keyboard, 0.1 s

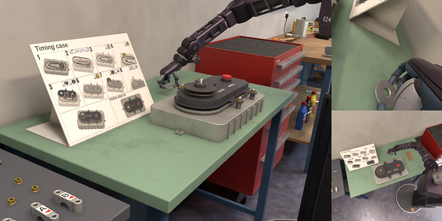R 38 425 1481, 0 100 0, -91 0 -41, 22, tips 14 16 91, 14 62 91, 5 38 53, -9 35 47, -18 35 43. Base. Camera 455, 2 33 94, 100 -7 0

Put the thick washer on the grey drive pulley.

> x15 B -6 2 1.3
